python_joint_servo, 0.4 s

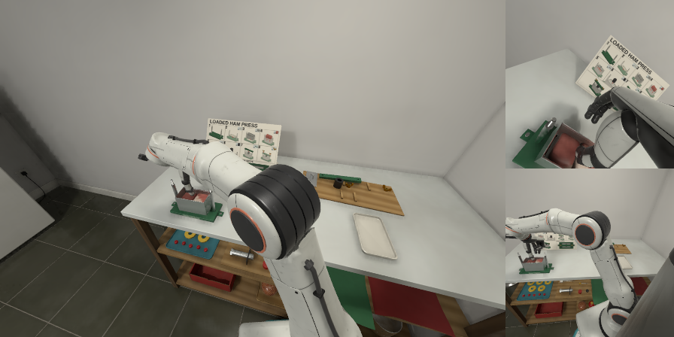R joints -42 23 82 -56 70 55, 625 371 109, 0 0 -100, 96 -29 0, 64, tips 21 23 176, 34 109 178, 9 109 178, -14 57 94, -31 56 85. Torso joints 403. Base. Camera 29 154 625, 81 -4 -59, -5 -100 0
arm.servo_j([-0.733, 0.402, 1.439, -0.979, 1.219, 0.957])
arm.gripper.move(0.064)
arm.move_thumb(0.021, 0.023, 0.176)
arm.move_index(0.034, 0.109, 0.178)
arm.move_middle(0.009, 0.109, 0.178)
arm.move_ring(-0.014, 0.057, 0.094)
arm.move_little(-0.031, 0.056, 0.085)
torso.move(0.403)
base.move(0.000, 0.000, 0.000)

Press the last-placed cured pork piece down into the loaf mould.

arm.servo_j([-0.732, 0.402, 1.452, -0.974, 1.200, 0.971])
arm.gripper.move(0.065)
arm.move_thumb(0.022, 0.023, 0.176)
arm.move_middle(0.009, 0.110, 0.178)
arm.move_ring(-0.014, 0.056, 0.093)
arm.move_little(-0.030, 0.056, 0.085)
